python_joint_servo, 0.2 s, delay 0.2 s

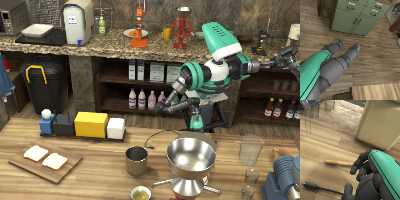R joints -1 37 20 141 30 -91 56, 434 -324 52, 25 26 -93, 82 -58 6, 11, tips 17 29 106, 18 65 108, 6 44 74, -10 40 66, -21 39 59. L joints 109 75 -60 120 75 -94 132, 501 287 334, 63 -50 -59, -38 -86 33, 48, tips 69 -87 87, 34 -144 97, 5 -157 98, -23 -148 94, -49 -123 83. Torso joints 233. Base. Camera 1586 -1233 1209, -76 36 -54, 41 91 3
right.servo_j([-0.011, 0.653, 0.347, 2.459, 0.528, -1.591, 0.974])
right.gripper.move(0.011)
right.move_thumb(0.017, 0.029, 0.106)
right.move_index(0.018, 0.065, 0.108)
right.move_middle(0.006, 0.044, 0.074)
right.move_ring(-0.010, 0.040, 0.066)
right.move_little(-0.021, 0.039, 0.059)
left.servo_j([1.908, 1.305, -1.052, 2.091, 1.301, -1.645, 2.305])
left.gripper.move(0.048)
left.move_thumb(0.069, -0.087, 0.087)
left.move_index(0.034, -0.144, 0.097)
left.move_middle(0.005, -0.157, 0.098)
left.move_ring(-0.023, -0.148, 0.094)
left.move_little(-0.049, -0.123, 0.083)
torso.move(0.233)
base.move(0.000, 0.000, 0.000)

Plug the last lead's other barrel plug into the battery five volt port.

right.servo_j([0.028, 0.590, 0.181, 2.431, 0.437, -1.541, 1.090])
right.move_middle(0.006, 0.043, 0.073)
right.move_ring(-0.010, 0.041, 0.066)
left.move_index(0.034, -0.146, 0.093)
left.move_little(-0.049, -0.124, 0.082)
